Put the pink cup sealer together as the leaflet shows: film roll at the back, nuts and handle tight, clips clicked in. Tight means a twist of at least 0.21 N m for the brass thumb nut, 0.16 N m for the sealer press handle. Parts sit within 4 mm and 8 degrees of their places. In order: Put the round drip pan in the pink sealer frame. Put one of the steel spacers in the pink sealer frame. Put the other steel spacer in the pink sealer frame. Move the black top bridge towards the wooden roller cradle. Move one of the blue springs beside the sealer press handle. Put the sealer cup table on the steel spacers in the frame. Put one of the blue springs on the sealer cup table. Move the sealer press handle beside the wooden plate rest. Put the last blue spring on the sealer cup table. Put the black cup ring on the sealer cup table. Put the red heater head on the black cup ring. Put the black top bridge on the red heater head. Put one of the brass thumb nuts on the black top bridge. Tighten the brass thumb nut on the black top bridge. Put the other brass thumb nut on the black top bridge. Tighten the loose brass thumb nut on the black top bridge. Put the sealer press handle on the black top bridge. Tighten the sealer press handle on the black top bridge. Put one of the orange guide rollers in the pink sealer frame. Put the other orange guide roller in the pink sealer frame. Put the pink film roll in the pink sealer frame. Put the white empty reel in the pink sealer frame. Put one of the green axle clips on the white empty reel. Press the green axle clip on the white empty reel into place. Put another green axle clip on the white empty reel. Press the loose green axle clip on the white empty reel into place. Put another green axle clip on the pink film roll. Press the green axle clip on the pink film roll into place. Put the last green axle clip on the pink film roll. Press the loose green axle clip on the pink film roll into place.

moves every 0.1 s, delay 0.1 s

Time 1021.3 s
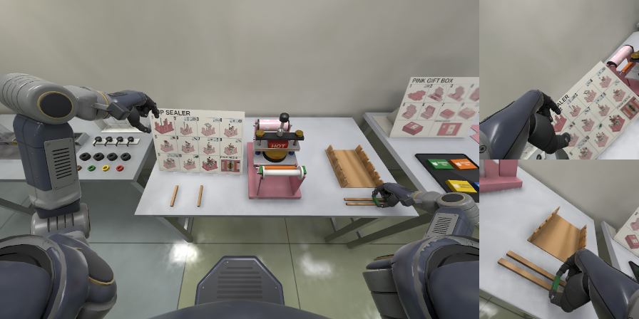C552 R647662322490599500503500600016t515524624i515567625m507544571r490540563l479539557e600617242 L432580348506597525475526407025t515481624i515425626m506457574r490460566l479461559e395600276 E500552

Rm500500497l500500498
Rm500500497r500500497l500500498
hold
Rm500500497r500501497l500501498
R500497499
R500482499m500500497r500501498l500501498
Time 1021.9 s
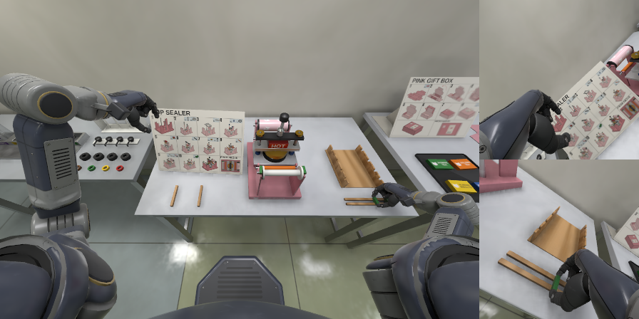C552 R647662322490599500503500600016t515525624i515567626m507544566r490541558l479540553e600617242 L432580348506597525475526407025t515481624i515425626m506457574r490460566l479461559e395600276 E500552

R499465499
R498453500e512490496
R495449502m500501499r499501499l500501499e514487498
R483455510e509492502
R469464518
